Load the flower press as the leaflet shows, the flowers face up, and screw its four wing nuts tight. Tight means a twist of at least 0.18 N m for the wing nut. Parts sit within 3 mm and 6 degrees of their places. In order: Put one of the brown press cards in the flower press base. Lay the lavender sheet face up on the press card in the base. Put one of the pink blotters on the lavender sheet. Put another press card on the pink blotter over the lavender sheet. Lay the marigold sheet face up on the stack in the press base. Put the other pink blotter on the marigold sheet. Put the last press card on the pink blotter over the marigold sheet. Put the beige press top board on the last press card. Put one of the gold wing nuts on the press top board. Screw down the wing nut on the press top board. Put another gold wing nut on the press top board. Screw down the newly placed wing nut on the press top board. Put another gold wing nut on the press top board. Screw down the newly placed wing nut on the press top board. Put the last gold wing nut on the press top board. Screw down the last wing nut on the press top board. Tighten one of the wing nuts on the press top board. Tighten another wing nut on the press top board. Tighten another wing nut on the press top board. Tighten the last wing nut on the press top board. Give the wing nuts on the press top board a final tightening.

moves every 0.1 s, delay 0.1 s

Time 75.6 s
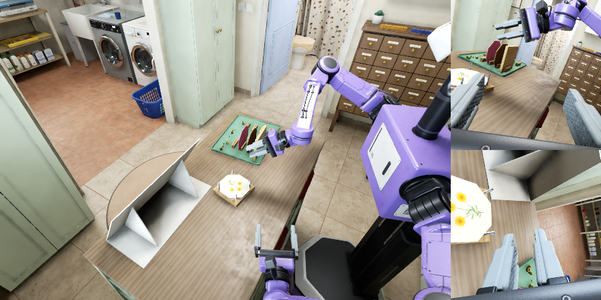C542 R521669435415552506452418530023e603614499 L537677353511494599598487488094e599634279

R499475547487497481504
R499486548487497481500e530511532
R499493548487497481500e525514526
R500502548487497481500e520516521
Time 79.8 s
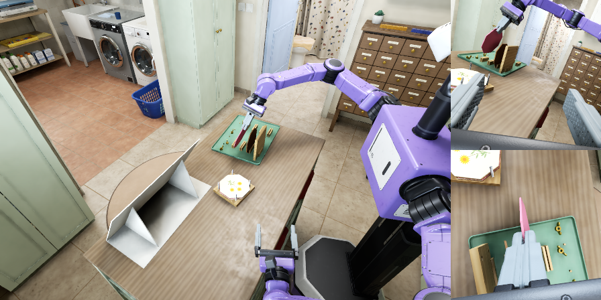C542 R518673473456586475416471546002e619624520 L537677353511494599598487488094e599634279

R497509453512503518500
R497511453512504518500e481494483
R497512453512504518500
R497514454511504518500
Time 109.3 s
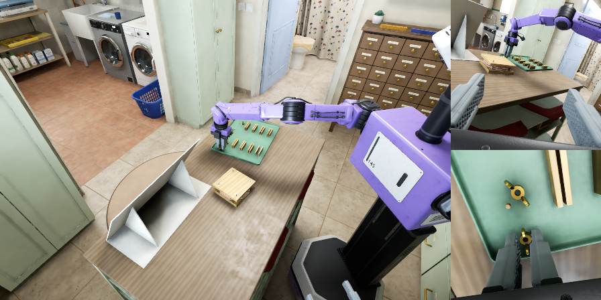C542 R492714488500600499587499450016e563634451 L564677307472494596595487527094e649634262

hold
R500500500500500500484
hold
R500500500
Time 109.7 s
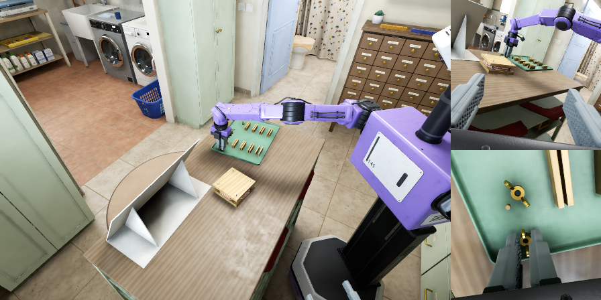C542 R492714488500600499587499450002e563634451 L564677307472494596595487527094e649634262

hold
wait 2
R500488500
R500476501
R501462505500500503500
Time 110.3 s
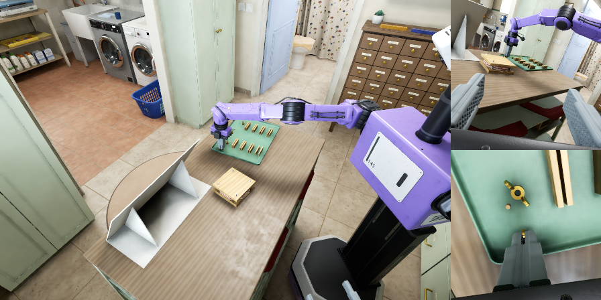C542 R492712488500600499587499450003e563634451 L564677307472494596595487527094e649634262

R504456512500499507500
R506455522499499513500
R508459531499498517500
R509463536498498520500
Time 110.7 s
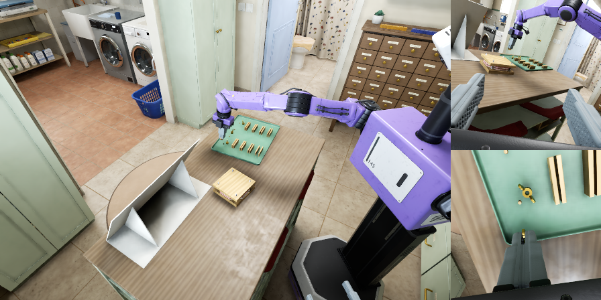C542 R493697493490600499587508451003e565623448 L564677307472494596595487527094e649634262

R510466536499498520500
R508472531499499518500
R506478523500499514500
R504487513
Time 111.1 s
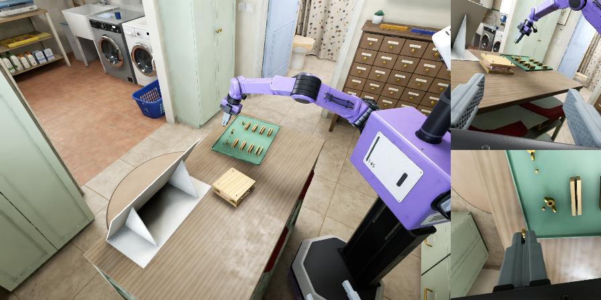C542 R496685505466594496583529453003e571607451 L564677307472494596595487527094e649634262

R501494506
hold
R499500500500500500500
R500500500
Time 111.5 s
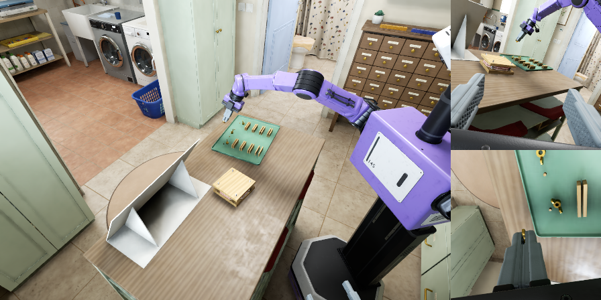C542 R497684507463593496583531453003e571605451 L564677307472494596595487527094e649634262

R500499499499500501500
R494496494497499504500
R486492488493498509500
R475483478489497516500
R466474472485496522500
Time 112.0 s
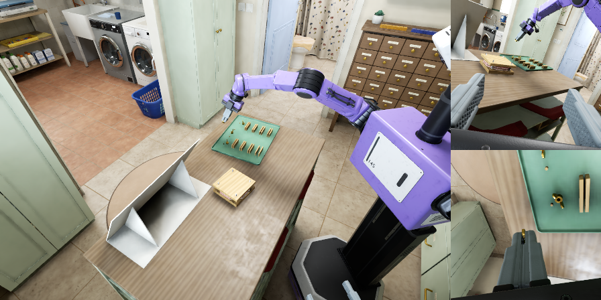C542 R494682504458590492581534453003e572603453 L564677307472494596595487527094e649634262

R459461468483496529500
R457450470483496534500
R459440477484498538500
R463433486487501540500
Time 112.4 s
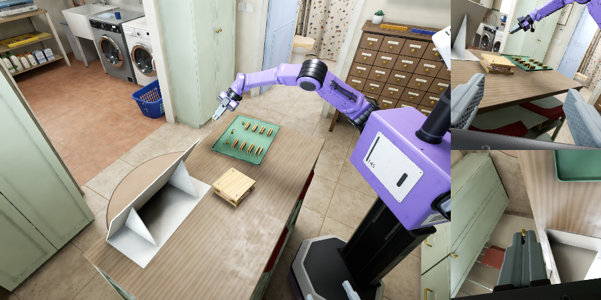C542 R480669494431568473569550448003e577597460 L564677307472494596595487527094e649634262

R470429499491506541500
R478428512495511540500
R489432529500519537500
R500443542506526531500
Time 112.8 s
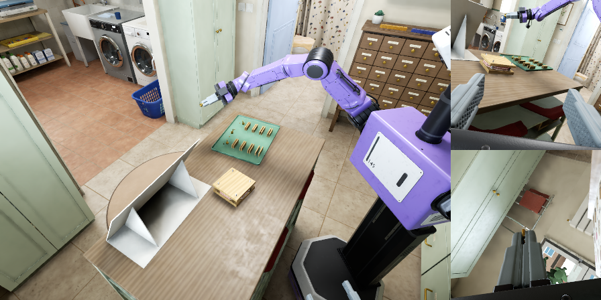C542 R470648493409531472541568439003e582592466 L564677307472494596595487527094e649634262

R513470541514532516500
R522500530521534499500
R526529504523527482500
R525545480522517472500
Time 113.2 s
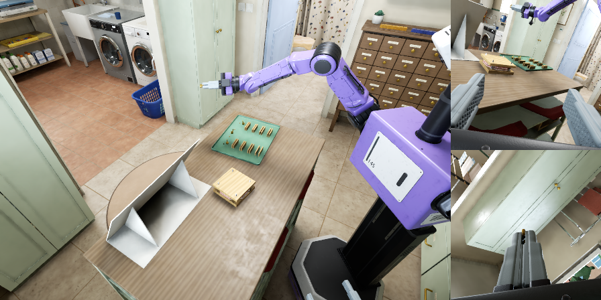C542 R473635506401508506503582442003e586587460 L564677308472494596595487527094e649634262

R523553463519505467500
R523554455516497466500
R524552453514491466500
R526549450513488466500
